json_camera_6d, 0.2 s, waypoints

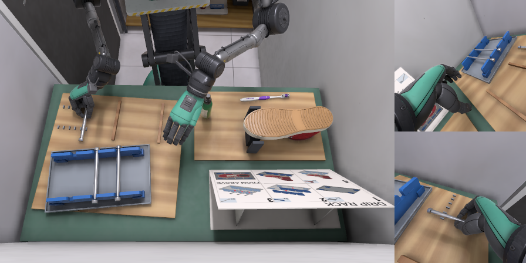R -396 -60 960, -5 75 66, -100 -6 0, 0, tips 16 39 124, 16 60 125, 7 44 65, -10 41 57, -21 40 53. L -68 -13 824, -23 50 84, 43 -72 55, 75, tips 15 -2 125, 21 -92 126, 4 -92 126, -12 -92 122, -27 -90 109. Base. Camera 911, 3 -36 -93
{"right": {"position": [-0.396, -0.060, 0.960], "rotation": [-0.037, 0.661, -0.749, -0.998, -0.059, -0.003], "gripper": 0.000, "thumb": [0.016, 0.039, 0.124], "index": [0.016, 0.060, 0.125], "middle": [0.007, 0.044, 0.065], "ring": [-0.010, 0.041, 0.057], "little": [-0.021, 0.040, 0.053]}, "left": {"position": [-0.068, -0.013, 0.824], "rotation": [-0.876, -0.480, 0.049, 0.426, -0.722, 0.545], "gripper": 0.075, "thumb": [0.015, -0.002, 0.125], "index": [0.021, -0.092, 0.126], "middle": [0.004, -0.092, 0.126], "ring": [-0.012, -0.092, 0.122], "little": [-0.027, -0.090, 0.109]}, "base": [0.000, 0.000, 0.000]}

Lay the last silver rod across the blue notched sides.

{"right": {"position": [-0.396, -0.067, 0.942], "rotation": [-0.029, 0.661, -0.750, -0.999, -0.051, -0.007], "gripper": 0.000, "thumb": [0.016, 0.045, 0.122], "index": [0.017, 0.054, 0.123], "middle": [0.007, 0.045, 0.063], "ring": [-0.010, 0.041, 0.057], "little": [-0.021, 0.041, 0.052]}, "left": {"position": [-0.069, -0.013, 0.824], "rotation": [-0.878, -0.476, 0.045, 0.422, -0.727, 0.542], "gripper": 0.075, "thumb": [0.015, -0.002, 0.125], "index": [0.022, -0.092, 0.126], "middle": [0.004, -0.093, 0.126], "ring": [-0.012, -0.092, 0.122], "little": [-0.028, -0.093, 0.108]}, "base": [0.000, -0.001, 0.000]}
